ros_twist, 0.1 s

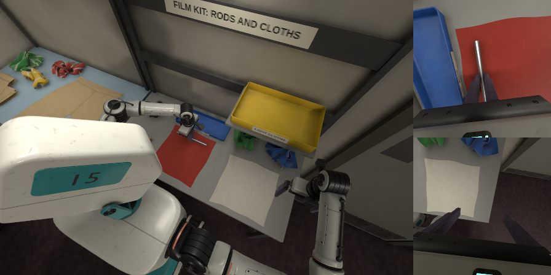R 351 -503 212, 0 0 -100, 0 -100 0, 128. L 519 60 19, 0 0 -100, -100 2 0, 14. Base. Camera 77 -259 973, 44 22 -87, 43 -90 -1

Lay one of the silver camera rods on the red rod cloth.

right_twist: {linear: {x: 0.000, y: 0.000, z: 0.000}, angular: {x: 0.00, y: 0.00, z: 0.00}}
right_gripper: {position: 0.128}
left_twist: {linear: {x: 0.000, y: 0.001, z: -0.013}, angular: {x: 0.00, y: 0.00, z: 0.00}}
left_gripper: {position: 0.000}
cmd_vel: {linear: {x: 0.000, y: 0.000}, angular: {z: 0.00}}
